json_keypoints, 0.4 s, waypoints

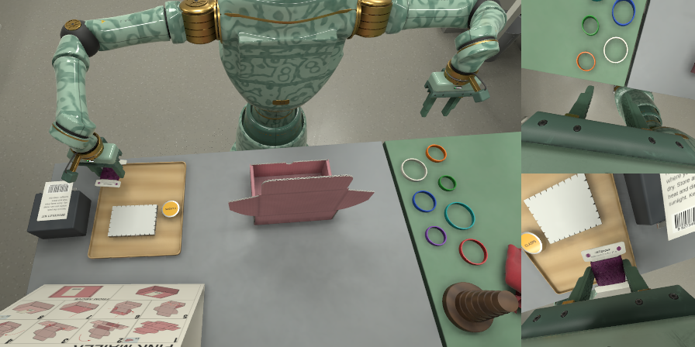R 447 -513 92, 2 0 -100, -14 -99 0, 51. L 358 399 183, 13 1 -99, -1 -100 -1, 51. Base. Camera 883 -135 911, -44 4 -89, 7 100 2
{"right": {"points": [444.6, -512.8, 212.1, 451.7, -477.2, 92.2, 442.0, -548.0, 91.9]}, "left": {"points": [342.7, 397.8, 302.1, 357.3, 363.2, 182.8, 358.2, 433.9, 183.4]}, "base": [0.0, 0.0, 0.000]}

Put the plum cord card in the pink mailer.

{"right": {"points": [463.3, -427.8, 240.8, 467.4, -395.8, 120.9, 461.7, -459.2, 120.7]}, "left": {"points": [342.9, 397.9, 302.0, 357.4, 363.3, 182.7, 358.4, 434.0, 183.3]}, "base": [0.0, 0.1, 0.000]}
